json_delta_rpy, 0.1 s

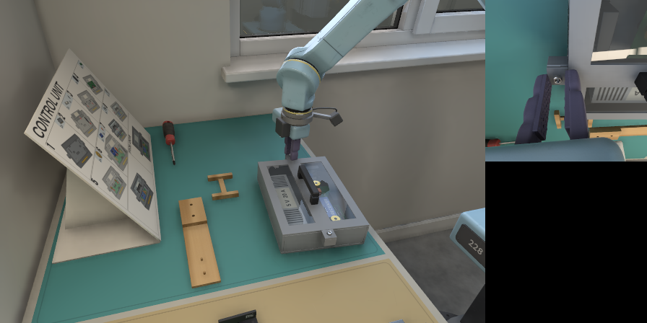R 455 -341 68, 0 1 -100, -13 99 1, 16. Base. Camera 738 264 495, -21 -80 -57, -97 25 1

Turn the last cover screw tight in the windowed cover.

{"arm": {"position": {"x": -0.8, "y": -0.7, "z": 0.1}, "rotation": {"roll": -0.3, "pitch": -0.4, "yaw": 12.1}}}
